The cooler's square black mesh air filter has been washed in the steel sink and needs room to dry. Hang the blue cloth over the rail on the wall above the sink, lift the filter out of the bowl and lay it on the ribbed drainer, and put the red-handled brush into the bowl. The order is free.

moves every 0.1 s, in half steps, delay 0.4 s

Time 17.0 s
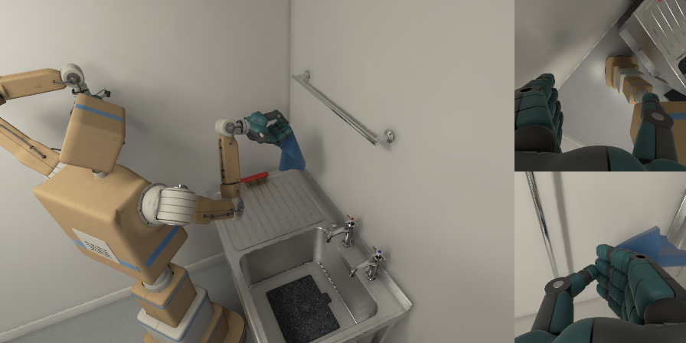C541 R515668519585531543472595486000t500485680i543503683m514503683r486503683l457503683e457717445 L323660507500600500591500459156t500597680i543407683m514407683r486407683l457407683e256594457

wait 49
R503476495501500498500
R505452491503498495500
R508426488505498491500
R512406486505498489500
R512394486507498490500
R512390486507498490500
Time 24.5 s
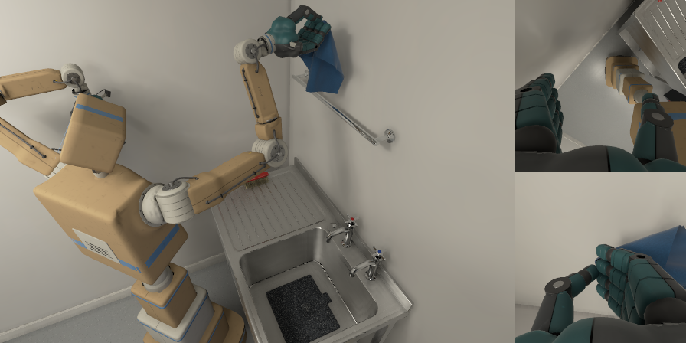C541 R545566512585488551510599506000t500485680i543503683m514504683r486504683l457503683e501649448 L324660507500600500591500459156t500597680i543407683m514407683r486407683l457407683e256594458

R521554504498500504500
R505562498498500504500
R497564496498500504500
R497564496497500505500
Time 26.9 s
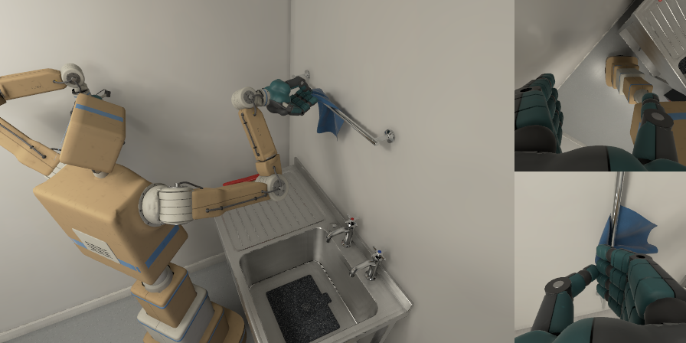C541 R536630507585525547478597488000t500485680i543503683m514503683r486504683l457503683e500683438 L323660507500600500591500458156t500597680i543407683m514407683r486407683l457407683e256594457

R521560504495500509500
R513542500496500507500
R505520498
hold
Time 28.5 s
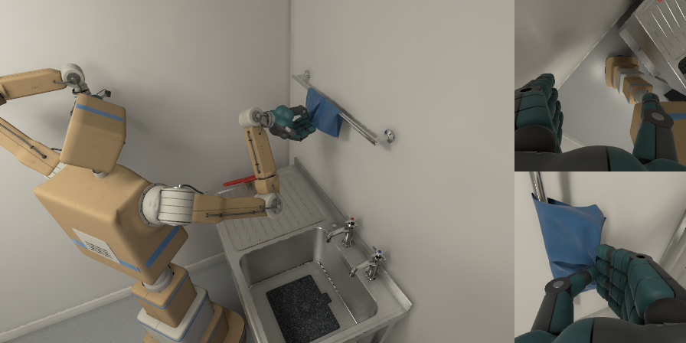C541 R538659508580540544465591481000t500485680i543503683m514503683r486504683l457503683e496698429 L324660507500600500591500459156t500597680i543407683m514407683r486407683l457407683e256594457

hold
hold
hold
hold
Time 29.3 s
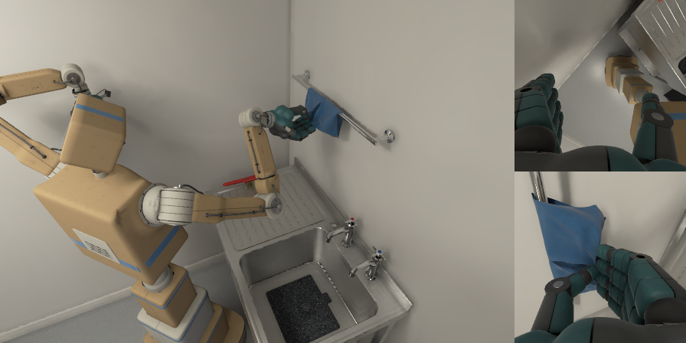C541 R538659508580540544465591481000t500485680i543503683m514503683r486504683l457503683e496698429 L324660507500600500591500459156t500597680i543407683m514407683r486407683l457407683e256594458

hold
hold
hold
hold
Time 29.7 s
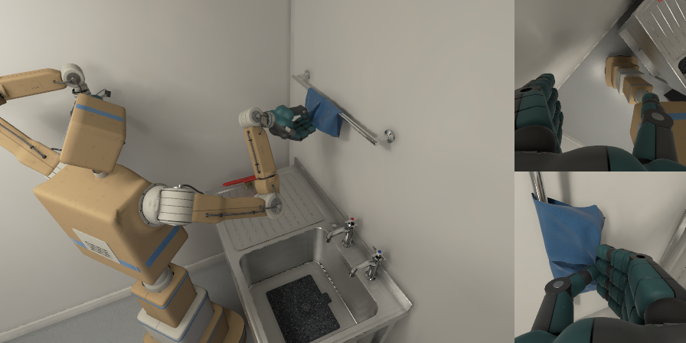C541 R538659508580540544465591481000t500485680i543503683m514503683r486504683l457503683e496698429 L324660507500600500591500459156t500597680i543407683m514407683r486407683l457407683e256594458

Rt500515492i500497497m500497497r500497497l500497497
Rt500496498i500512500m500511500r500511500l500513500
Rt500483501i500529501m500528501r500528501l500529501
Rt500473502i500533501m500533501r500533501l500533501
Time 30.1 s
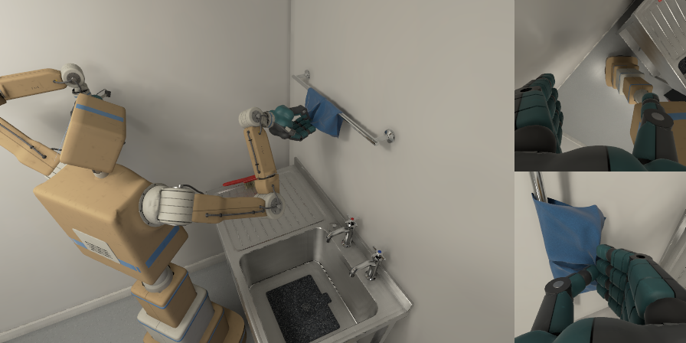C541 R538659508580540544465591481000t500485680i543503683m514503683r486504683l457503683e496698429 L324660507500600500591500459156t500597680i543407683m514407683r486407683l457407683e256594458

Rt500474502m500526500r500526500
Rt500482501
Ri500505499l500505499
hold
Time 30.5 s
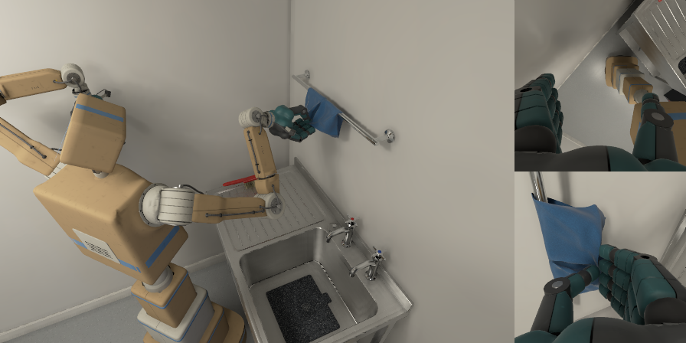C541 R538659508580540544465591481004t500484678i543513683m514513683r486513683l457513683e496698429 L324660507500600500591500459156t500597680i543407683m514407683r486407683l457407683e256594458

hold
hold
R490504488
R474512476501502498500
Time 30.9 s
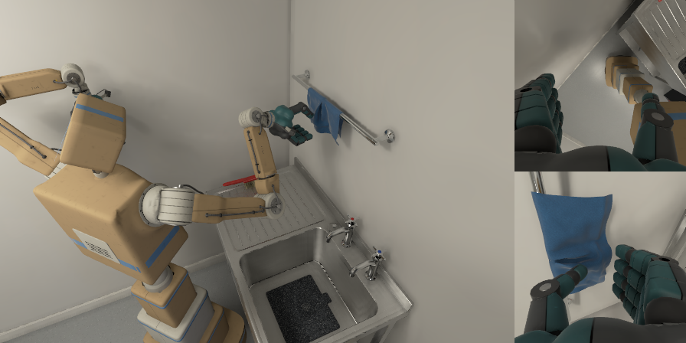C541 R538659508580540544464591481052t500461680i543538684m514538684r486538684l457538684e496698429 L324660507500600500591500459156t500597680i543407683m514407683r486407683l457407683e256594458

R459522461502504496500
R446530452502504496500
R449530454501504498500
R462522465501504498500
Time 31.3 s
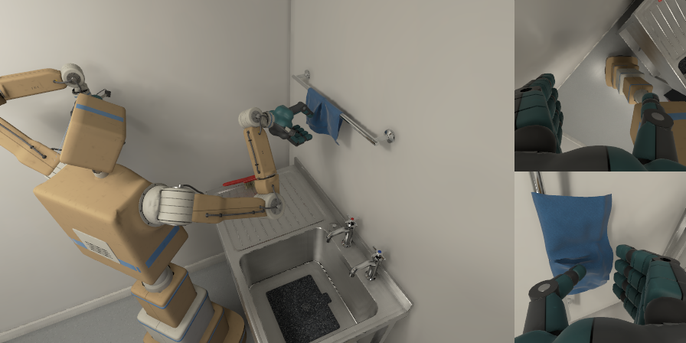C541 R537660508580540544465591481054t500459680i543539683m514539683r486539683l457539683e496698429 L324660507500600500591500459156t500597680i543407683m514407683r486407683l457407683e256594458

R480512478
hold
hold
hold
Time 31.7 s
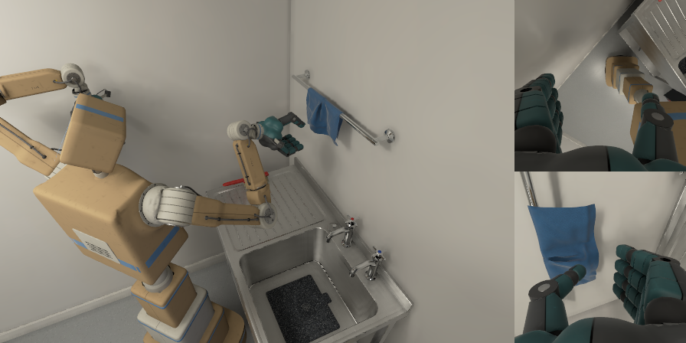C541 R527666499582538543466593483055t500459680i543539683m514539683r486539683l457539683e488710427 L323660507500600500591500458156t500597680i543407683m514407683r486407683l457407683e256594457

hold
hold
hold
hold
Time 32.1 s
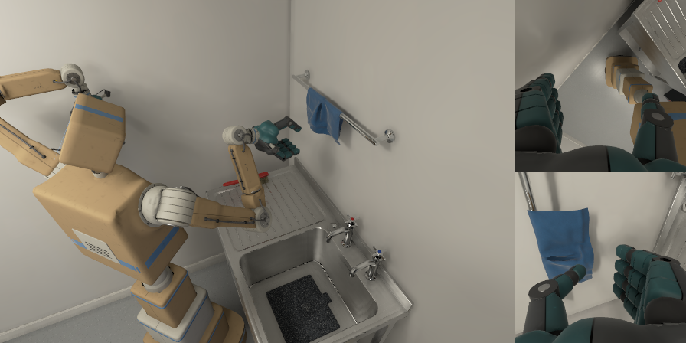C541 R524668496583538542466593483055t500459680i543539683m514539683r486539683l457539683e484713427 L323660507500600500591500458156t500597680i543407683m514407683r486407683l457407683e256593457

hold
hold
hold
hold
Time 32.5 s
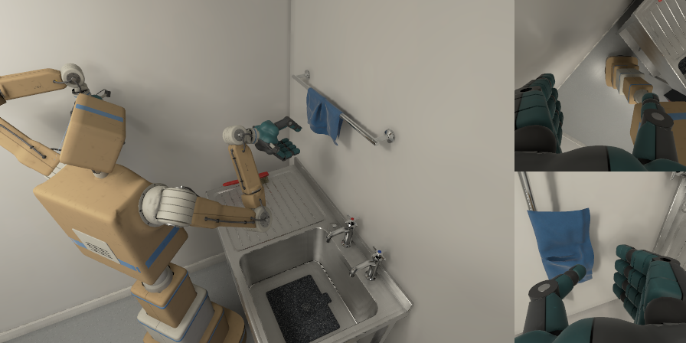C541 R524668496583538542466593483055t500459680i543539683m514539683r486539683l457539683e484713427 L323660507500600500591500459156t500597680i543407683m514407683r486407683l457407683e256594457

hold
hold
R500514487499500502500
R499534475497500505500
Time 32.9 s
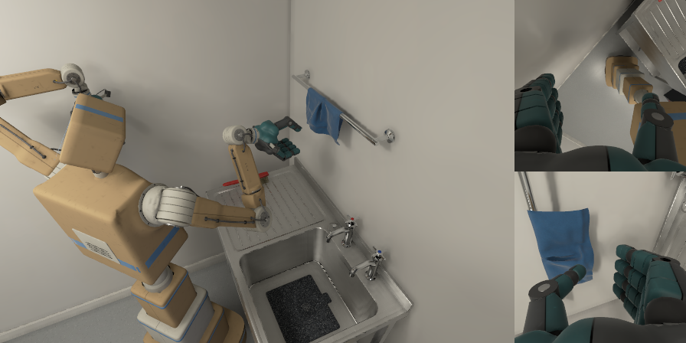C541 R524668496583538542466593483055t500459680i543539683m514539683r486539683l457539683e484713427 L323660507500600500591500458156t500597680i543407683m514407683r486407683l457407683e256594457

R500556460495498509500
R500574448494498512500
R498584443493498514500
R496586442493498514500
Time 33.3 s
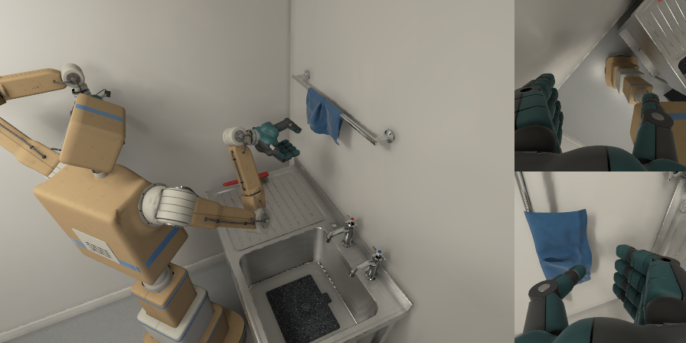C541 R524669496582538542466592483055t500459680i543539683m514539683r486539683l457539683e484714426 L323660507500600500591500459156t500597680i543407683m514407683r486407683l457407683e256594457

R494588441490498515500
R492584442489498517500
R491584439489500517500
R489584438489500517500
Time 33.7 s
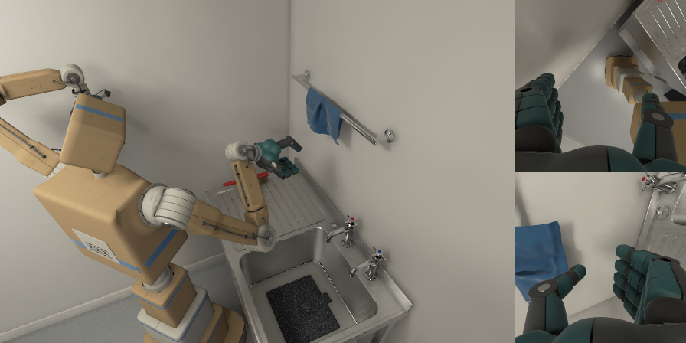C541 R523688484578548541458588478055t500459680i543539683m514539683r486539683l457539683e486719409 L323660507500600500591500459156t500597680i543407683m514407683r486407683l457407683e256594458

R489582438488500519500
R490582436488500519500
R487580437488500519500
R486580435487500520500
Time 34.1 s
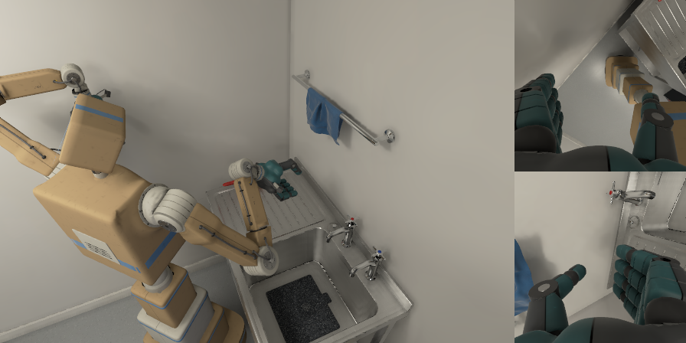C541 R522705473573558538449582472055t500459680i543539683m514539683r486539683l457539683e488720387 L324660507500600500591500458156t500597680i543407683m514407683r486407683l457407683e257593457

R485578432487500520500
R485576432489500521500
R484574431489502521500
R482572430489502521500
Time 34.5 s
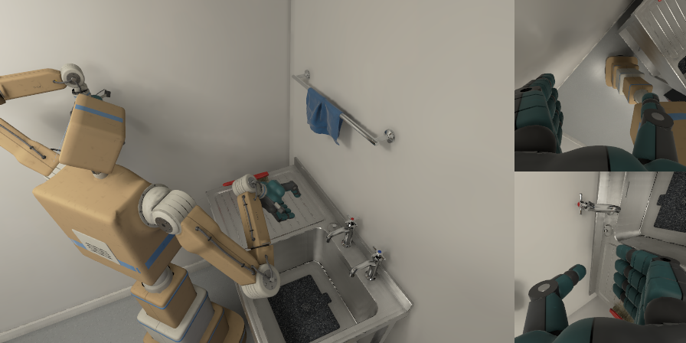C541 R519727458563571531438570465055t500459680i543539683m514539683r486539683l457539683e488716366 L324660507500600500591500458156t500597680i543407683m514407683r486407683l457407683e257593457

R482570430489500521500
R484572427489500521500
R483570424491502522500
R484566422490504524500
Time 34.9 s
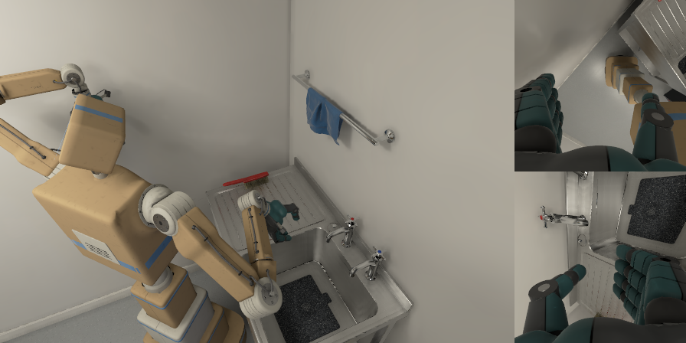C541 R516745443552582524428557460055t500459680i543539683m514539683r486539683l457539683e488706347 L324660506500600500591500458156t500597680i543407683m514407683r486407683l457407683e257593457

R483562424492502525500
R481564423493502523500
R482572435494502520500
R482582452495502515500
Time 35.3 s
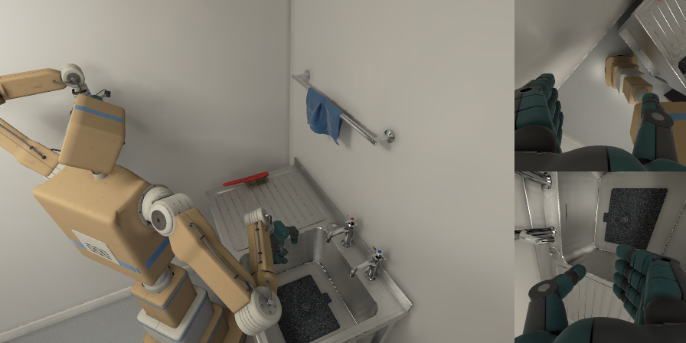C541 R512761426538591517419541458055t500459680i543539683m514539683r486539683l457539683e487695334 L324660506500600500591500459156t500597680i543407683m514407683r486407683l457407683e257593457

R483592471495502511500
R484596487496500507500
R482600495497500505500
R480602494497500505500
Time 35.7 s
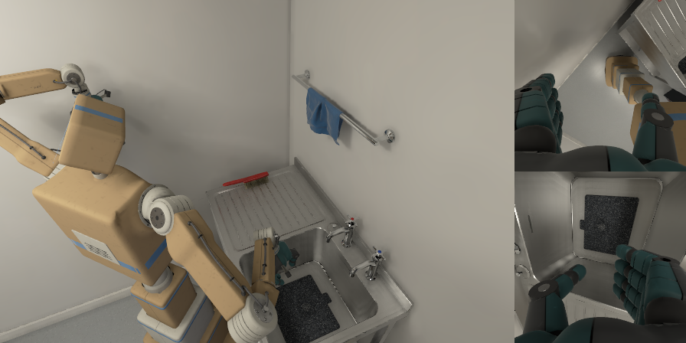C541 R509778411523597511413526457055t500459680i543539683m514539683r486539683l457539683e484688326 L324660506500600500591500459156t500597680i543407683m514407683r486407683l457407683e257593457

R481602493497500505500
R482598491497500505500
R483600494497500505500
R485600495497500505500
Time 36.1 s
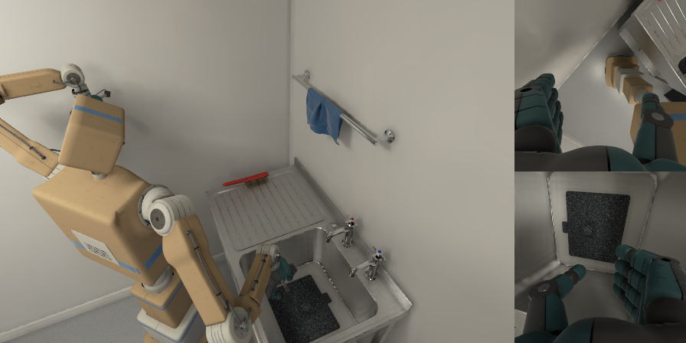C541 R505801408517598509412519457055t500459680i543539683m514539683r486539683l457539683e466709328 L323660506500600500591500459156t500597680i543407683m514407683r486407683l457407683e257592457

R486594493498500504500
R486586493498500504500
R488564494498500504500
R493542496
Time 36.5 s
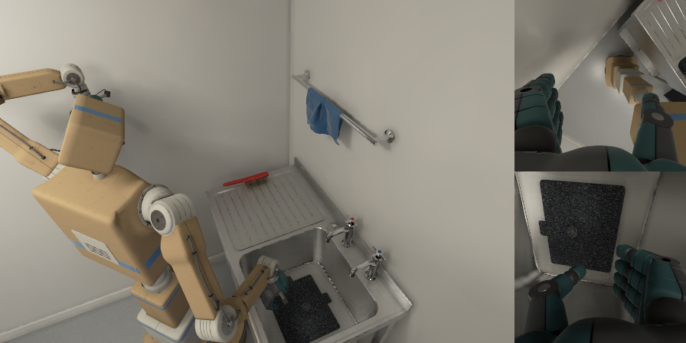C541 R501824407512599506411514456055t500459680i543539683m514539683r486539683l457539683e454723338 L323660506500600500591500459156t500597680i543407683m514407683r486407683l457407683e257593457

R497518496
hold
hold
R498518499
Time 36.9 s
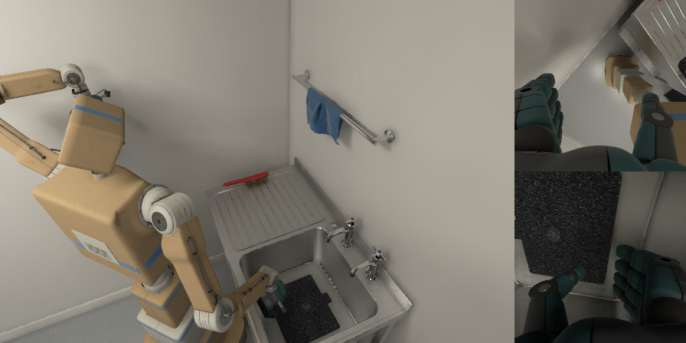C541 R499842406509599505411511455055t500459680i543539683m514539683r486539683l457539683e450730348 L323660507500600500591500459156t500597680i543407683m514407683r486407683l457407683e257593457

R499538502499502502500
R499548502
R501546503500502500500
R500538500
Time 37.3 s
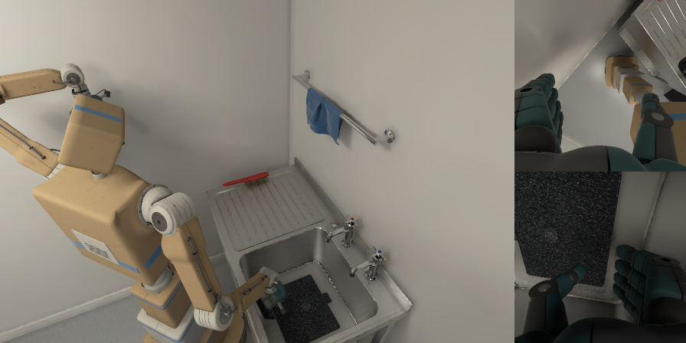C541 R498844406510599505411511456055t500459680i543539683m514539683r486539683l457539683e450731349 L323660506500600500591500458156t500597680i543407683m514407683r486407683l457407683e257593457

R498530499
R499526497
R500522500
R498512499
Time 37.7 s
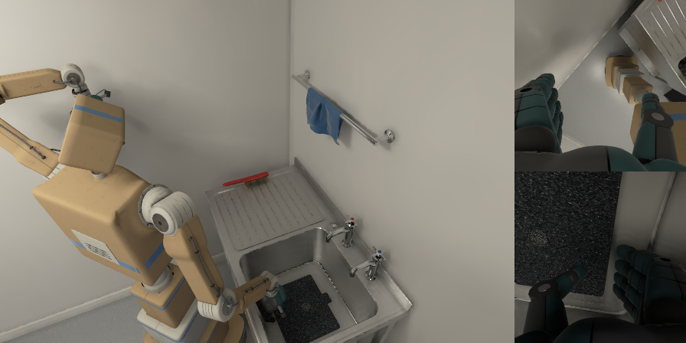C541 R498855407509600504410510457055t500459680i543539683m514539683r486539683l457539683e451734357 L323660507500600500591500459156t500597680i543407683m514407683r486407683l457407683e257593457

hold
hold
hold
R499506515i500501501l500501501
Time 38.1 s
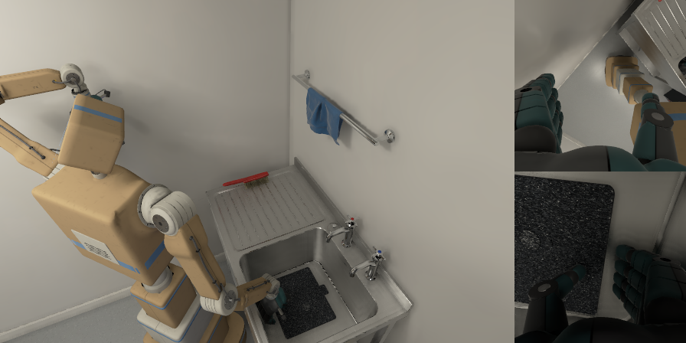C541 R498860407508600504410509457054t500458680i543538683m514538683r486538683l457538683e452735363 L323660507500600500591500458156t500597680i543407683m514407683r486407683l457407683e257593457

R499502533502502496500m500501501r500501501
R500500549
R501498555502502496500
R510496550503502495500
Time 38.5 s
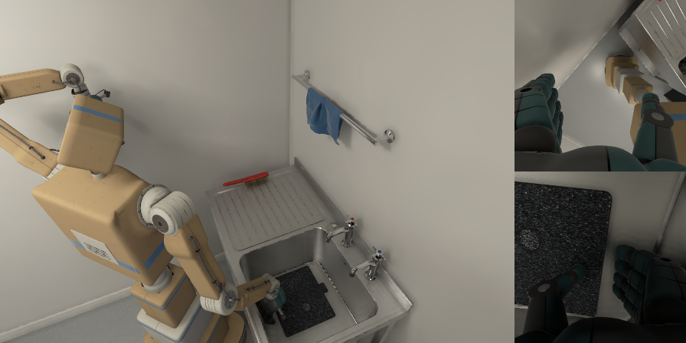C541 R498860407508600504410509456054t500458680i543538683m514538683r486538683l457538683e452735363 L323660507500600500591500459156t500597680i543407683m514407683r486407683l457407683e257592457

R519496537502500492500
R529498526504500493500
R535500515504500493500
R533500510
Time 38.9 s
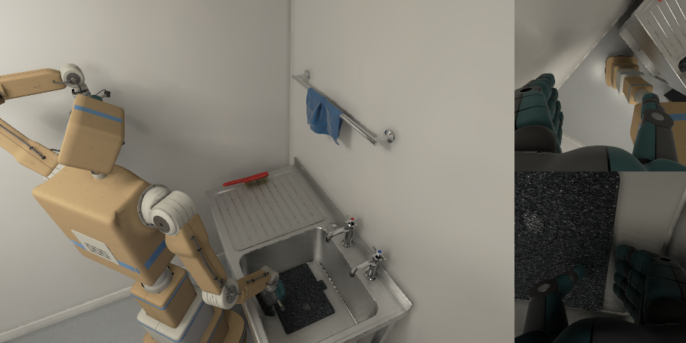C541 R499859418509599505410511457055t500458680i543539684m514539684r486539684l457539684e452737369 L323660507500600500591500459156t500597680i543407683m514407683r486407683l457407683e257592457

R529500508503500495500m500499500r500499500
R528500507i500499500
R522502505i500499499m500499499
R522502505r500499499
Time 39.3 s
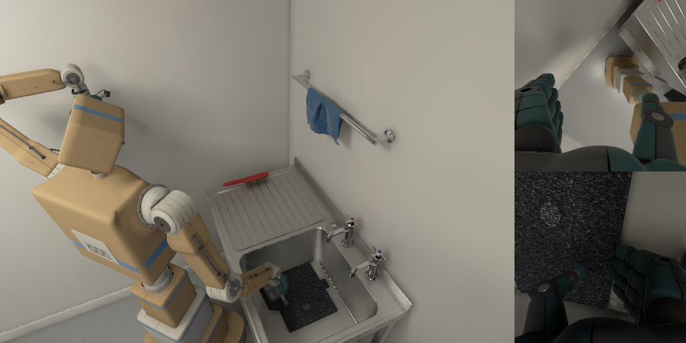C541 R505859423513599507411515457055t500458680i543539684m514539684r486539684l457539684e455737374 L323660507500600500591500458156t500597680i543407683m514407683r486407683l457407683e257593457

R521502504l500499499
R516500504l500499500
R513500502i500497500l500498500
Rm500497500r500497500 L502496496
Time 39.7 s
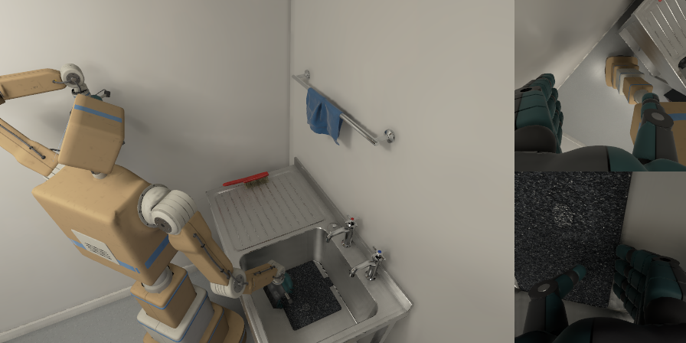C541 R510859425514599507411516457055t500458680i543539684m514539684r486539684l457539684e459736377 L323660507500600500591500459156t500597680i543407683m514407683r486407683l457407683e257593457

Rl500498500
R506502501i500496500m500496500r500496500
R495500497
R484498496503496499500i500496500
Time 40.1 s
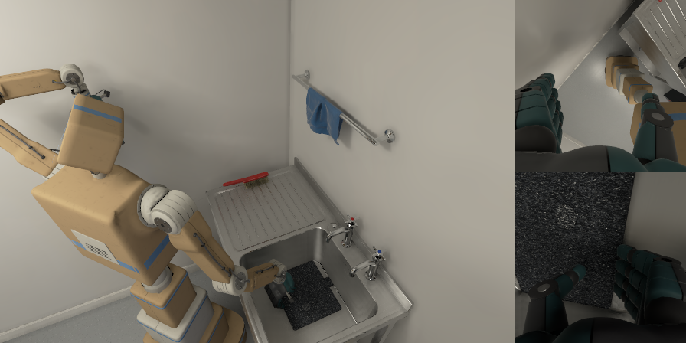C541 R511859425514599506411515458056t500458680i543541683m514541683r486541683l457541683e460736379 L323660507500600500591500458156t500597680i543407683m514407683r486407683l457407683e257593457

R481500506501496503500
R485502517500498504500r500501500
R498500517i500501500m500501500
R509498509501500498500
R515498505503500495500m500501500l500502500
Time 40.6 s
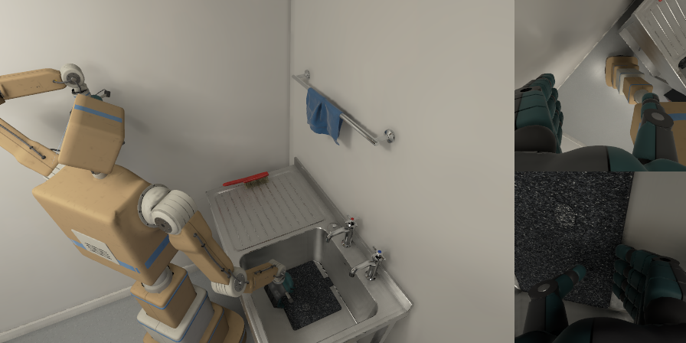C541 R510859425514599506411516457053t500458680i543538683m514538683r486538683l457538683e459736378 L323660507500600500591500459156t500597680i543407683m514407683r486407683l457407683e257593457

R516498504504502493500
R514500503
Rl500499500
hold
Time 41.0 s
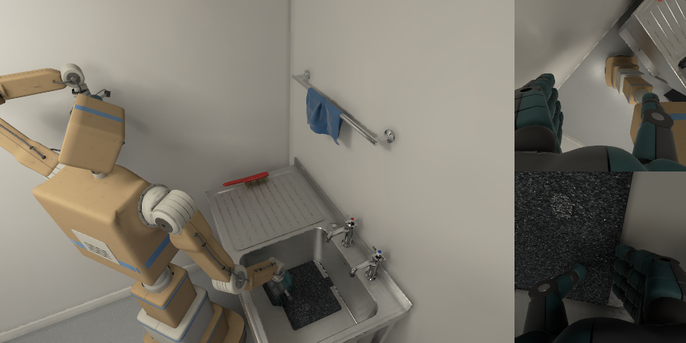C541 R508859428512599506411514456054t500458680i543538683m514538683r486538683l457538683e459736381 L323660507500600500591500458156t500597680i543407683m514407683r486407683l457407683e257593457

Ri500497500m500497500l500498500
R508500502r500497500
R510490503
R508480502i500496500m500496500
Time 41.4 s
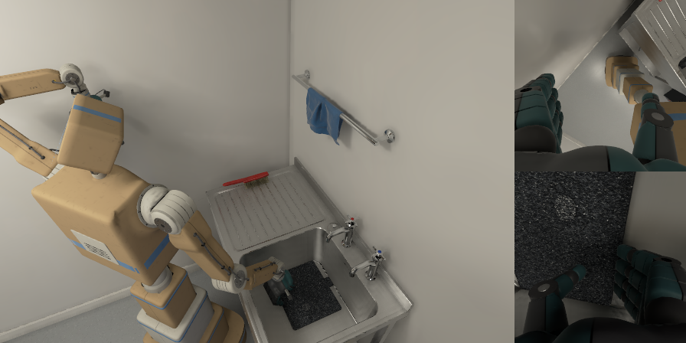C541 R510859429514599506411515458056t500458680i543540683m514540683r486540683l457540683e460736381 L323660507500600500591500458156t500597680i543407683m514407683r486407683l457407683e257593457

R506470501505498496500m500497500
R506462501506498492500i500496500m500498500r500498500
R506450501509496487500
R505440498512496481500i500495500
